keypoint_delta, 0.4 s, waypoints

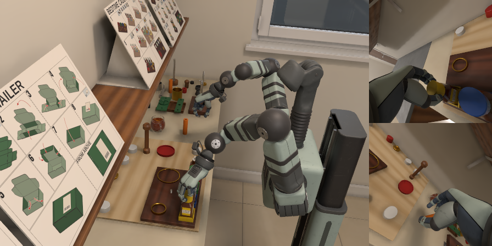R 117 796 1440, 0 100 -1, -96 0 26, 15, tips 13 20 104, 13 58 105, 5 37 62, -8 34 55. L 60 855 982, 0 100 0, 72 0 69, 26, tips 12 -18 104, 21 -57 105, 5 -57 105, -9 -36 47. Base. Camera 977, 3 51 86, 100 -6 0

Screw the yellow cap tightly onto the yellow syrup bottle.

R499500500505500500497500502t500500500i500500500m500500500r500500500 L499503502498499467502499537t501483496i499508498m500507497r500501500 B500500500
